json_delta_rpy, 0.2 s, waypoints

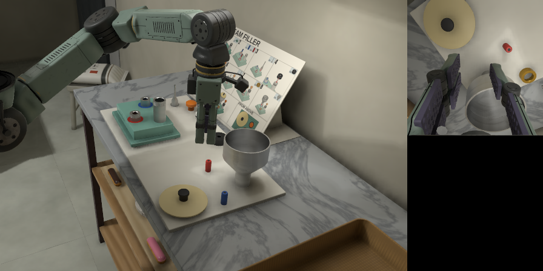R 604 -320 189, 0 1 -100, 68 73 1, 38. Camera 79 -909 664, 56 64 -53, 77 -64 5

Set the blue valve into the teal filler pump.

{"arm": {"position": {"x": 5.2, "y": -44.3, "z": -34.0}, "rotation": {"roll": -0.4, "pitch": -0.3, "yaw": 20.0}}}
